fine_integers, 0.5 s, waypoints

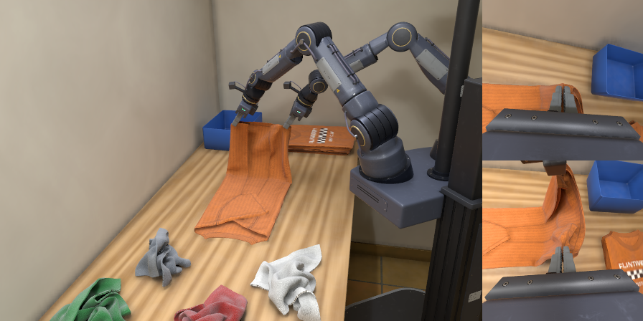R 503 281 221, 44 36 -83, 80 -58 17, 3. L 628 452 222, 43 36 -83, 80 -58 17, 4. Base. Camera -955 973 809, 86 -29 -41, -34 -94 -5
50281,28117,22125,-25491,-13872,-8817,349,62835,45245,22153,-25490,-13814,-8778,420,0,0,0

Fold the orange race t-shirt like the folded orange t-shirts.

50278,28142,22104,-25505,-13872,-8818,576,62833,45278,22102,-25497,-13816,-8778,560,-10747,7790,10
